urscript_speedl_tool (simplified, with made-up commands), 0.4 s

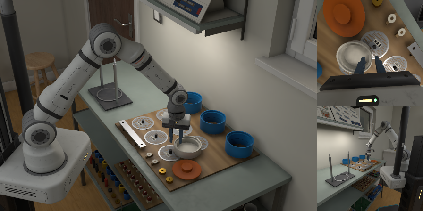R 76 1037 1334, 1 100 0, -99 0 17, 28. Base. Camera 1099, 0 54 84, 100 0 0

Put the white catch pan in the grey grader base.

speedl(in_tool([-0.001, -0.001, 0.050, 0.00, 0.00, 0.00]), a=5)
rq_move(190)
set_base([0.000, 0.000, 0.000])
